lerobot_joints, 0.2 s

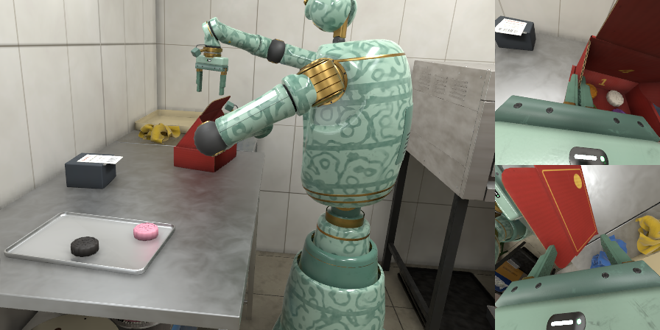R joints 110 14 -83 76 140 -125 18, 544 -52 262, 4 1 -100, 100 -4 4, 83. L joints 67 26 -94 125 34 -134 144, 498 83 118, 94 10 -32, 11 -99 2, 2. Torso joints 290. Base. Camera -152 1270 445, 36 -89 -30, -92 -39 5
{"right_j1.pos": 109.5, "right_j2.pos": 14.4, "right_j3.pos": -82.8, "right_j4.pos": 75.8, "right_j5.pos": 139.5, "right_j6.pos": -124.8, "right_j7.pos": 18.4, "right_grip.pos": 76, "left_j1.pos": 67.2, "left_j2.pos": 25.5, "left_j3.pos": -94.1, "left_j4.pos": 124.6, "left_j5.pos": 34.2, "left_j6.pos": -133.8, "left_j7.pos": 143.9, "left_grip.pos": 2, "t1.pos": 290.3, "forward.pos": 0.0, "left.pos": 0.0, "turn_left.pos": 0.0}

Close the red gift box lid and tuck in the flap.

{"right_j1.pos": 108.1, "right_j2.pos": 12.6, "right_j3.pos": -82.8, "right_j4.pos": 75.4, "right_j5.pos": 140.1, "right_j6.pos": -125.7, "right_j7.pos": 15.3, "right_grip.pos": 76, "left_j1.pos": 67.1, "left_j2.pos": 25.4, "left_j3.pos": -93.9, "left_j4.pos": 124.3, "left_j5.pos": 34.7, "left_j6.pos": -133.8, "left_j7.pos": 143.7, "left_grip.pos": 0, "t1.pos": 290.2, "forward.pos": 0.0, "left.pos": 0.0, "turn_left.pos": 0.0}
